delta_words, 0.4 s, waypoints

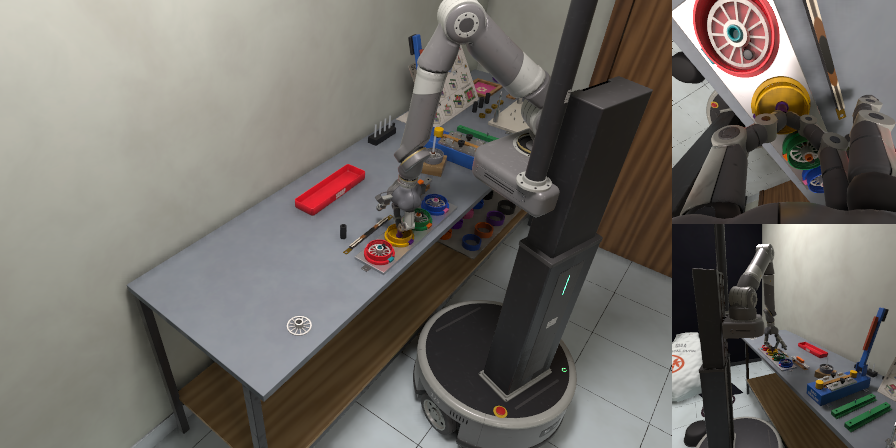R 209 1083 1349, -4 100 8, -34 -9 94, 0, tips 0 -8 173, 30 103 173, 0 9 177, -30 103 172. Base. Camera 1949, 0 62 78, 100 0 0

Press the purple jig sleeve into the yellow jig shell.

R right 1 down 9 away 1 tipright 1t500507495i500513491m500480488r500507495 B500500500
